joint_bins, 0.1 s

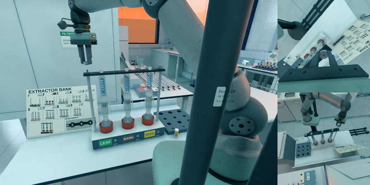R joints -62 34 -8 59 4 88 -100, 359 513 471, -1 0 -100, 42 91 -1, 29. Torso joints 568. Base. Camera -281 272 569, 93 0 -36, 0 -100 1

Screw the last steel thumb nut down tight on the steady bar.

128 129 129 127 128 127 126 1 128 128 128 128
